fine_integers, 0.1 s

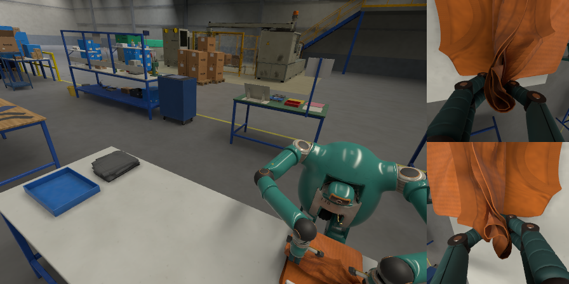R 488 -119 128, -31 1 -95, 95 1 -31, 2, tips 0 -16 147, 12 3 146, -12 4 146. L 492 124 124, -31 -1 -95, -95 2 31, 1, tips 0 13 147, 12 -6 147, -12 -4 146. Base. Camera 1145 -166 909, -78 -44 -45, -51 86 5
48797,-11937,12804,-20364,-20583,3189,214,0,-1569,14705,1152,346,14613,-1151,364,14551,49231,12419,12397,20326,-20623,-3178,81,0,1276,14681,1152,-630,14680,-1152,-399,14620,0,0,0

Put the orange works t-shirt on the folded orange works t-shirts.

50020,-11943,11732,-20041,-20046,4004,0,0,2004,12572,1151,-2074,13188,-1151,-1946,13219,50354,12423,11325,20003,-20086,-3992,0,0,-2179,12560,1151,1941,13274,-1151,2016,13250,-3,2,0
